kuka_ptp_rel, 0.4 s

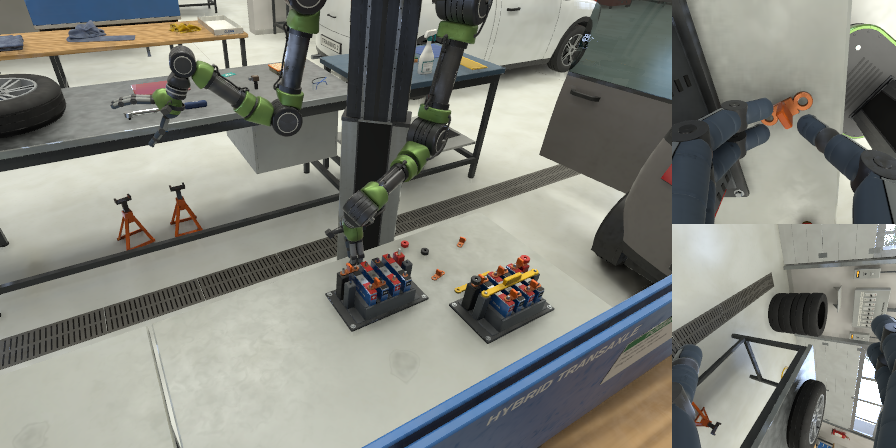R joints 61 5 126 0 -109 -1, 337 -673 388, 44 -76 -47, 24 -41 88, 126, tips 0 -75 146, 12 74 147, -12 74 147. L joints -28 7 74 30 -103 58, 389 5 44, 3 6 -100, -88 -47 -5, 19, tips 0 19 145, 12 -17 146, -12 -18 146. Torso joints 841. Base. Camera 1377 127 911, -79 -14 -60, -20 98 3

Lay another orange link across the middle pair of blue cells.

L: PTP_REL {A1 -0.04, A2 0.39, A3 -1.97, A4 -0.14, A5 1.41, A6 -0.77}
L: GRIP(19.7)
